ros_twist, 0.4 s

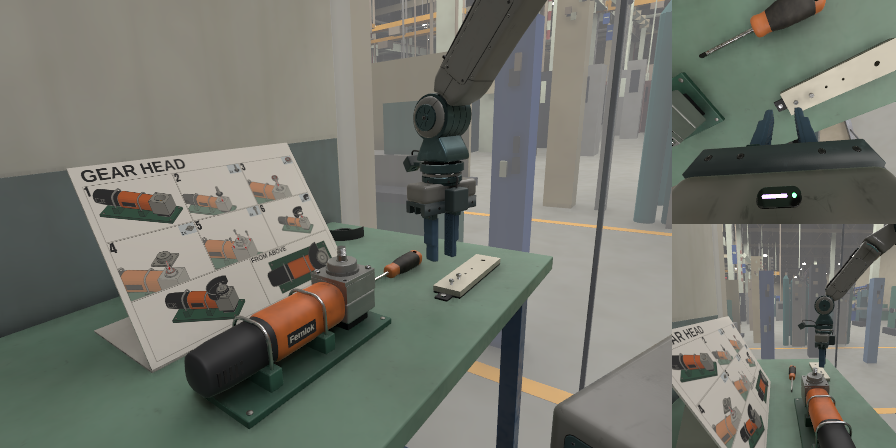R 483 50 80, -1 0 -100, -2 -100 0, 29. Base. Camera -12 522 313, 85 -46 -25, -49 -87 -6

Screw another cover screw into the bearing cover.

twist: {linear: {x: -0.004, y: -0.047, z: -0.050}, angular: {x: 0.01, y: 0.00, z: -0.11}}
gripper: {position: 0.029}
cmd_vel: {linear: {x: 0.000, y: 0.000}, angular: {z: 0.000}}
